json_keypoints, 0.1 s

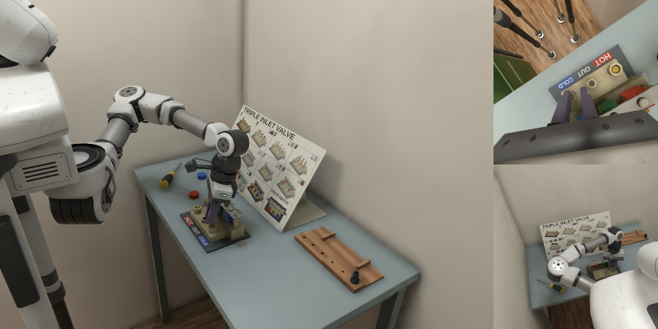R 534 -25 65, -27 10 -96, 34 94 0, 19. Base. Camera 208 -750 646, 46 75 -47, 86 -51 1
{"arm": {"points": [566.1, -36.7, 180.5, 527.6, -43.1, 65.3, 541.0, -6.6, 65.4]}, "base": [0.0, 0.0, 0.000]}

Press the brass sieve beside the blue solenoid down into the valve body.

{"arm": {"points": [565.6, -36.7, 173.6, 527.6, -43.1, 58.3, 540.9, -6.6, 58.5]}, "base": [-0.1, 0.2, 0.000]}
